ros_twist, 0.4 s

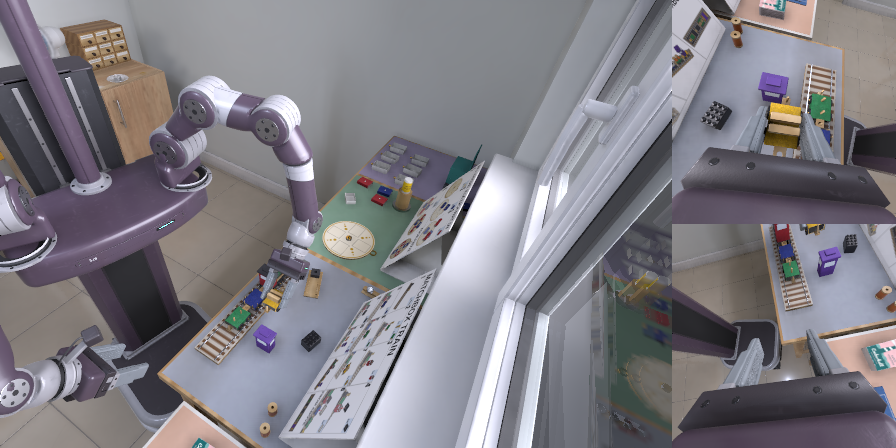R 356 -147 156, -12 67 -73, 99 17 0, 62. L 412 189 96, 18 -67 -72, -97 -25 -1, 46. Base. Camera 848 -166 891, -44 59 -68, 74 67 9

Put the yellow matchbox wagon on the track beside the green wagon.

right_twist: {linear: {x: 0.001, y: -0.001, z: -0.001}, angular: {x: 0.00, y: 0.00, z: 0.00}}
right_gripper: {position: 0.062}
left_twist: {linear: {x: -0.019, y: -0.216, z: 0.013}, angular: {x: 0.20, y: 0.04, z: -0.18}}
left_gripper: {position: 0.042}
cmd_vel: {linear: {x: 0.000, y: 0.000}, angular: {z: 0.000}}
